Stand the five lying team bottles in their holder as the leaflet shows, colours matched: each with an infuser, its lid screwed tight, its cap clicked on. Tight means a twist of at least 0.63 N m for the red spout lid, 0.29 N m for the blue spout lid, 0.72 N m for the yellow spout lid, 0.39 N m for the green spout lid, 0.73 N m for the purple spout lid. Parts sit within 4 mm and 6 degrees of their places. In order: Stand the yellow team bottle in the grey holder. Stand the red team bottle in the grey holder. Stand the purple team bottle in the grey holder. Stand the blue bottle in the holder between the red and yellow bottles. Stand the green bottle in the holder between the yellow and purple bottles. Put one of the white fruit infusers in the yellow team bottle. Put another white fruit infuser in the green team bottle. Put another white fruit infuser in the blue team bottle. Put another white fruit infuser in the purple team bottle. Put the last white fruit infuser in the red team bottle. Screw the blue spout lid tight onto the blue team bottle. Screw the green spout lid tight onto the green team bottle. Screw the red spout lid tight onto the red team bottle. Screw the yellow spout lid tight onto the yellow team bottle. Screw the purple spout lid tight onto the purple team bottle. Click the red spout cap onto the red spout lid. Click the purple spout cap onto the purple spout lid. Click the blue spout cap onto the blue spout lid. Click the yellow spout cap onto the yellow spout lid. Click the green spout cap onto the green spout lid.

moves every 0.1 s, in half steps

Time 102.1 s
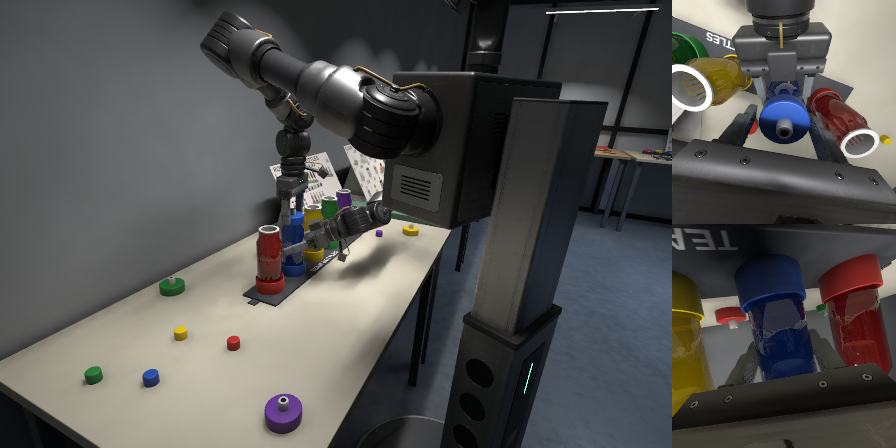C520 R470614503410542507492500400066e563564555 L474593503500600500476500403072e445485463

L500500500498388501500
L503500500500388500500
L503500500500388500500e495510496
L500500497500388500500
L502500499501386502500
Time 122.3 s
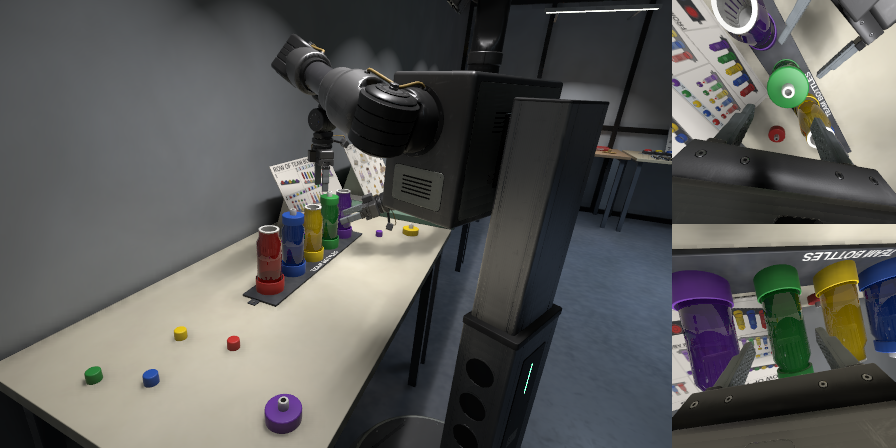C520 R513606554410542514485500401084e617550586 L490580551500600501537501407079e475489494

R553498494499528496500 L393526454499406498500
R522502499 L394550458500404500500
R503502500 L398566457498404501500
L399570459500404500500
L409576462500404500500
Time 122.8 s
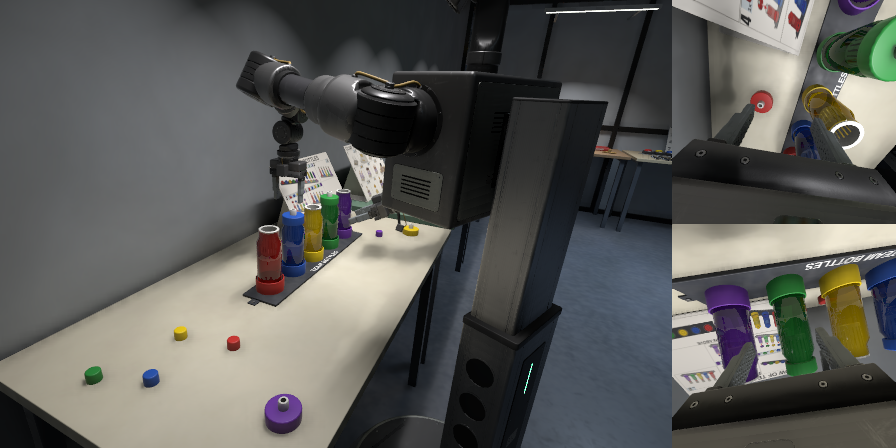C520 R520606553414544525473500404084e621557583 L464592541500600501594500465079e457501483

L417584463500402500500
L437596471498404501500
L454608481500406503500
L476604490501428502500
L487584495501452502500
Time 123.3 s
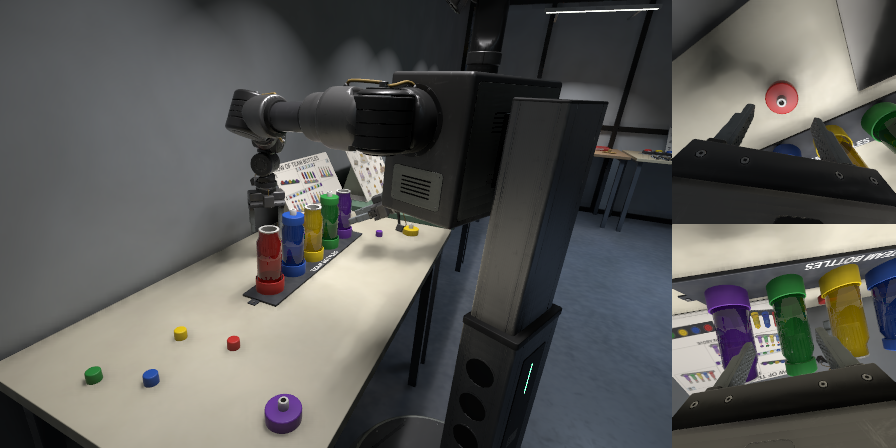C520 R520606553414544525473500404084e621557583 L449616534500600500591500542079e451521479

L496550498501476502500
hold
hold
hold
L498500501
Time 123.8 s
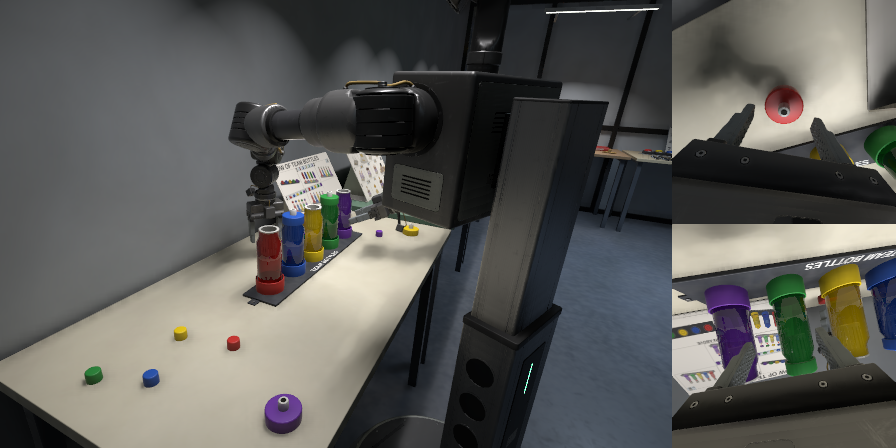C520 R520606553414544525473500404084e621557583 L448622534499600500586501551079e452526479

hold
L500500500
L502506499
L502518499
L500534500499502498500
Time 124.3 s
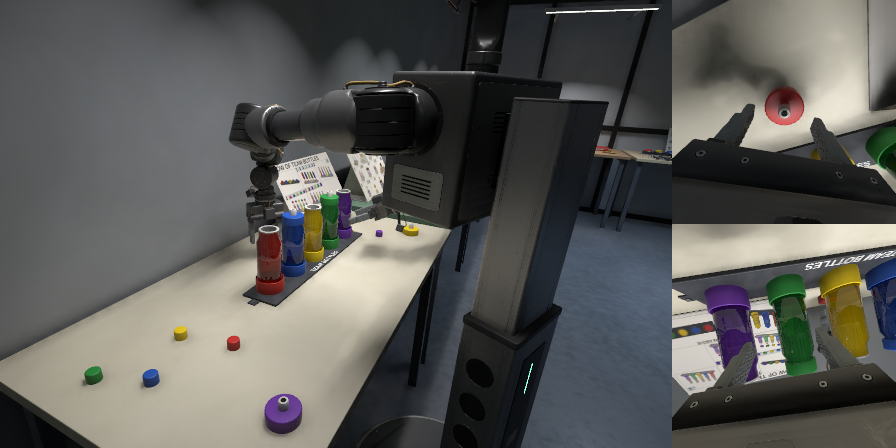C520 R520606553414544525473500404084e621557583 L448624534499600500586501551079e453528479

L501548502
L500552500
L500544500500502500500
L500528500500502500466
hold
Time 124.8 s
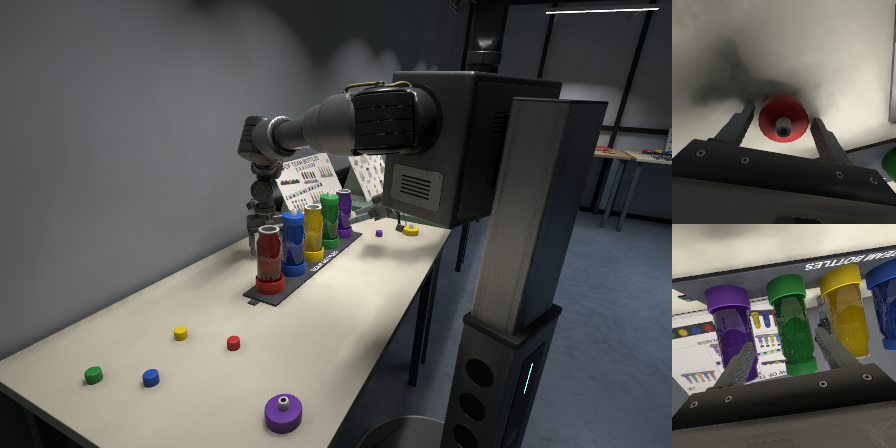C520 R520606553414544525473500404084e621557583 L448634534500600500587500550078e457535482

hold
hold
hold
hold
L500482500
L502444503
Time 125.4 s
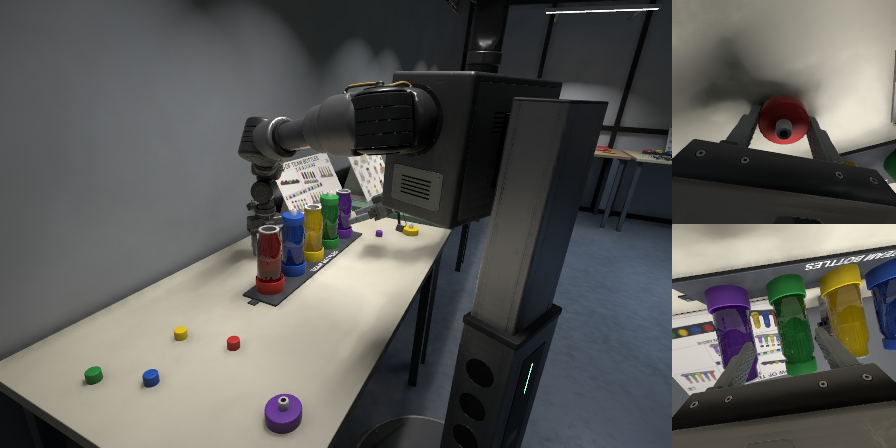C520 R520606553414544525473500404084e621557583 L448634534500600500587500550062e457535481

L504404509
L510376517500502500500
L515364524
L518358529500502500500e507396513
L518366529499502498500e520390518
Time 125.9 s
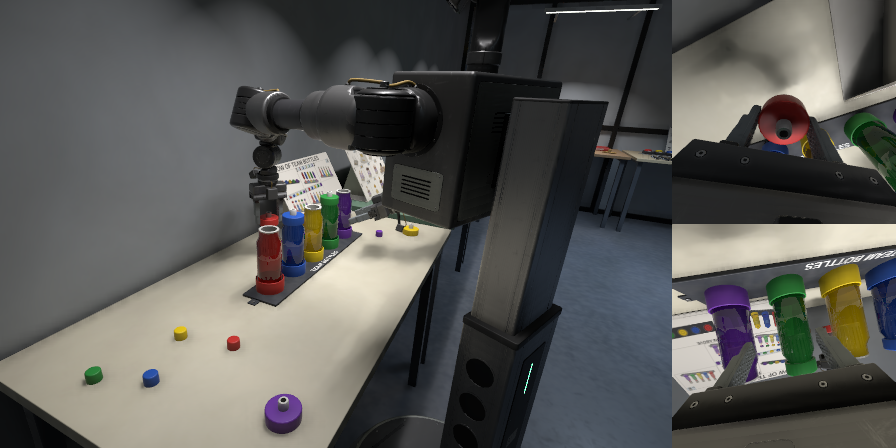C520 R520606553414544525473500404084e621557583 L451605539500600501587500549062e453515481

L516376526499504498500e526396516
L514398520e527422513
L508428514e520444508
L503460508e513468505
L500484503e507484503
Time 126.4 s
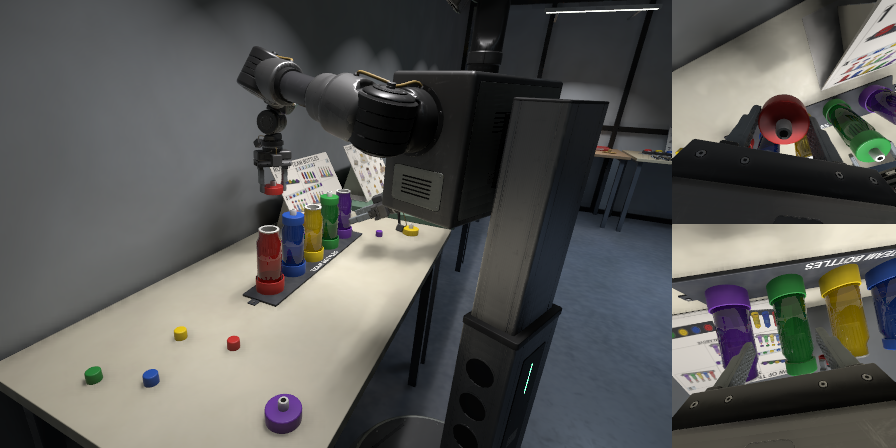C520 R520606553414544525473500404084e621557583 L454582543500600500588500547062e459497484

hold
hold
hold
B493500508
B481500523
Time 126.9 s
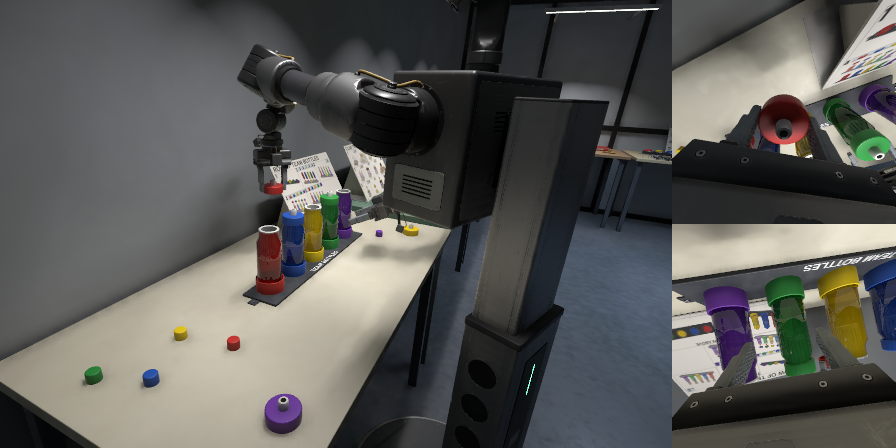C520 R520607551414544523474500404084e621557582 L453583541501600500588500548062e460496483

L503496493 B468499542
R503494490 L503492488 B456497559
R501492487 L501492484 B449497567
B445496568
B448496566
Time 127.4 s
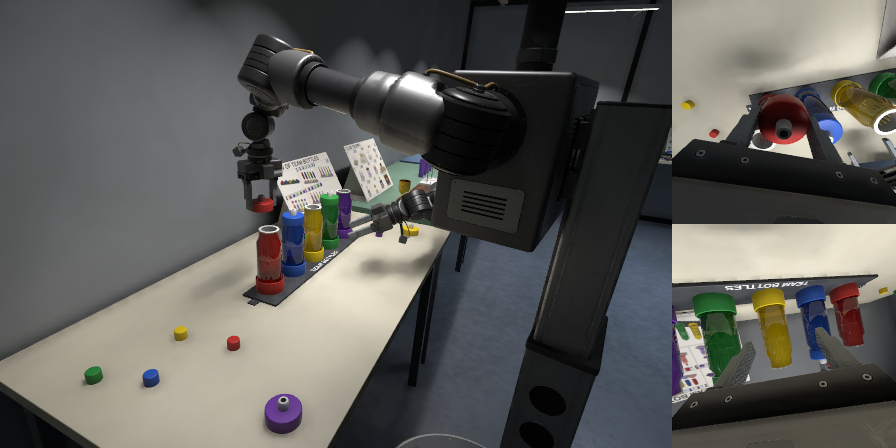C520 R516606515410544504496501400084e609557570 L453582490500600501575499566062e471496439

B453497558
B462498546
B474498531
L498502504 B488499514
R497504507 L496504508
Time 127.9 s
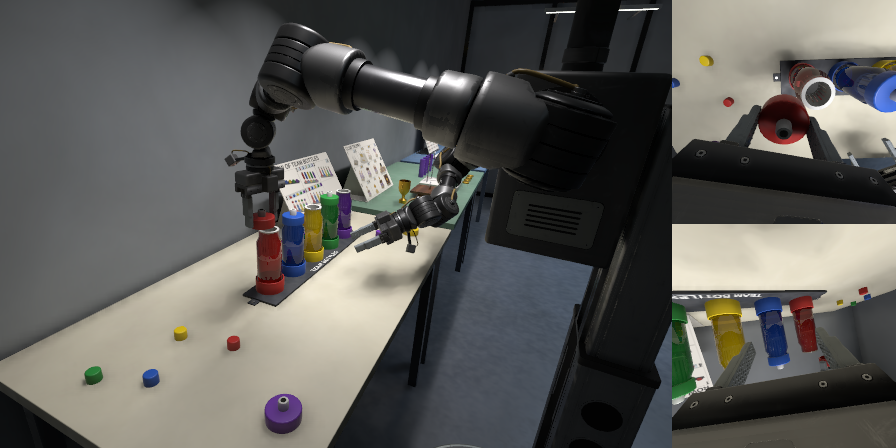C520 R518605495410544493508501400084e601557560 L459581463500600501566499575062e484496410

hold
hold
hold
hold
hold
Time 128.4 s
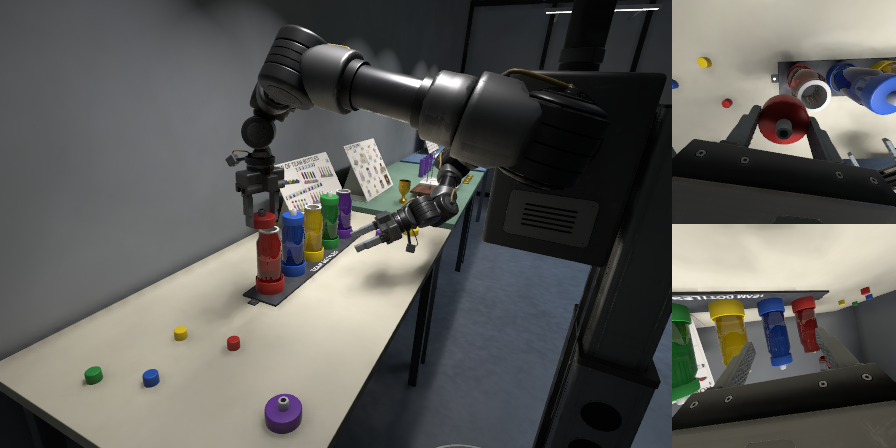C520 R518606497410544493508500400084e602557560 L459582464500600500566500575062e485496411

hold
hold
hold
hold
R489498491500502500500 L501498502500472500500 B500500500
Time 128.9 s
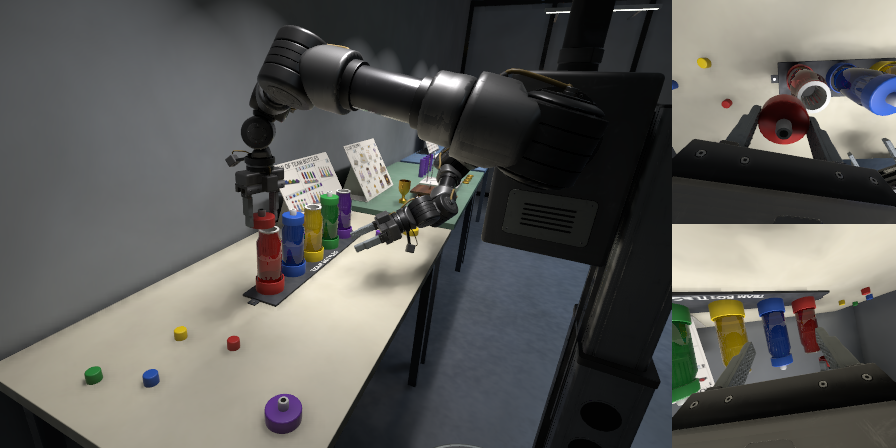C520 R518606497411544493508500400084e602557560 L459582465500600500565500576062e485496411

R470500485 L502500506500440500500e503502508
R441502473500506500500 L503502510500412500500e505500511
R418500461500508500500 L501502512500396500500e507500513
R399498449500512500500 L501500512500390500500e507502513
R390496443501512502500 L503500510500388500500e507500513
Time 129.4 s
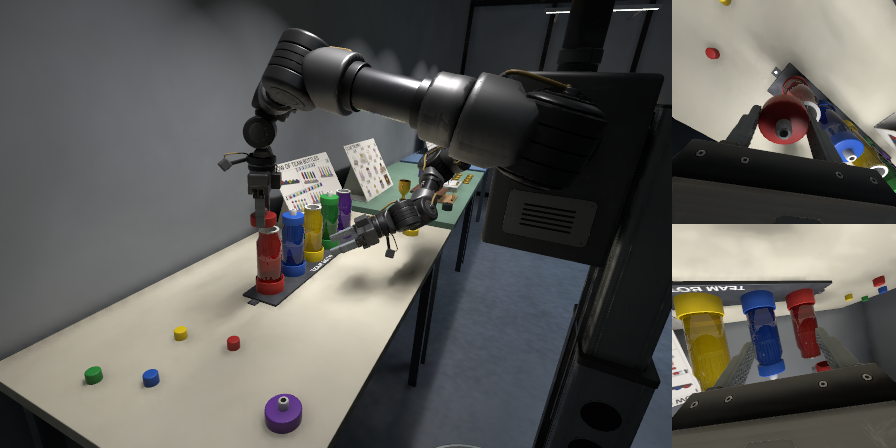C520 R499606488410544499501500400084e587558552 L459582468500600500489500599062e486496413

R388498440501512502500 L503500510500386500500e507504517
R389500444500512500500 L504500512500386500500e507506517
R396502451498512501500 L504500512500388500500e507502513
R403506461498510501500 L504500512500386500500e508502514
R419516477 L503500510500386500500e508506519
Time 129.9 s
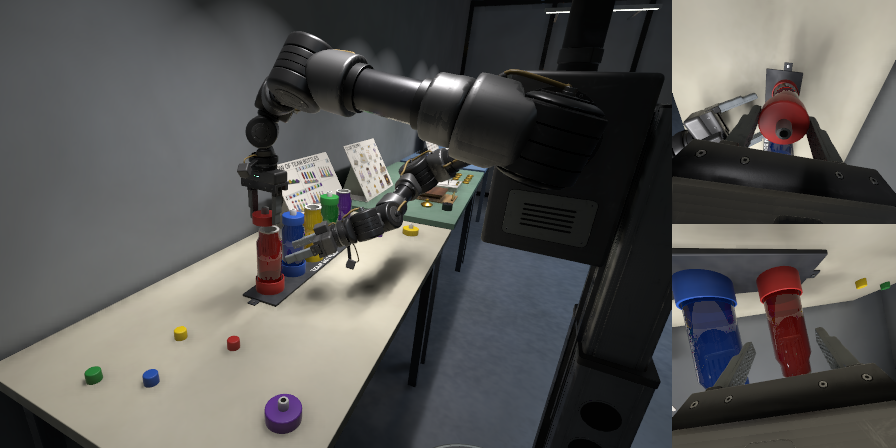C520 R472607476410542507492500400084e568562533 L460582470500600500411500546062e488497416

R431524493 L502500513500384500500e509506516
R441528503 L502500513500386500500e509504516
R445528505 L502500513500386500500e509504516
R455522505 L504498512500386500500e509504516
R468518503 L504500512500386500500e510506517
